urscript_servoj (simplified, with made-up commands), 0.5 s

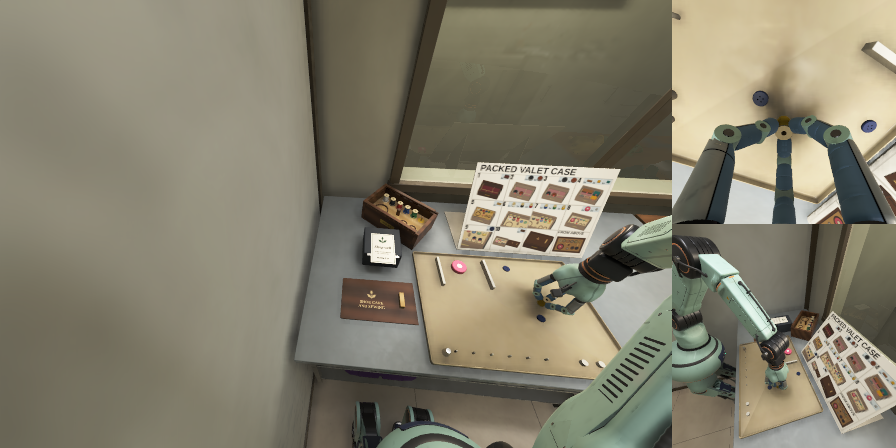R joints 43 34 97 9 44 -47, 364 -361 44, 0 1 -100, 100 -5 0, 14, tips 0 -16 146, 13 7 146, -12 7 146. Torso joints 268. Base. Camera 52 216 665, 66 6 -75, 9 -100 0
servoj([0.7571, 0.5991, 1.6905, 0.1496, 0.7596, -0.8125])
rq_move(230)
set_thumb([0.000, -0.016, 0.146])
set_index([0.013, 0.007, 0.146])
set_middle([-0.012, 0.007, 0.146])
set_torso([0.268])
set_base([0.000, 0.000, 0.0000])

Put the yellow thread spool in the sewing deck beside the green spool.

servoj([0.6415, 0.5058, 1.6481, 0.1233, 0.8848, -0.9159])
rq_move(254)
set_thumb([0.000, -0.008, 0.142])
set_index([0.003, 0.001, 0.141])
set_middle([-0.002, 0.002, 0.140])
